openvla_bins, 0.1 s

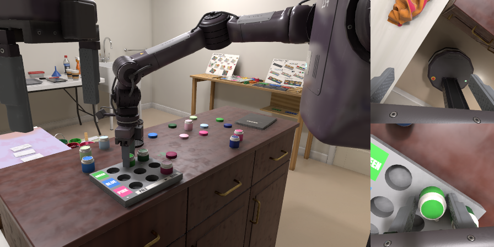R -180 114 860, -4 95 32, 9 -32 94, 47. L -148 -22 322, -3 95 32, 26 -30 92, 110. Base. Camera 429, 3 -95 -32

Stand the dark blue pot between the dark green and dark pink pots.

128 116 124 128 128 128 120 128 128 128 128 128 128 255 128 128 128
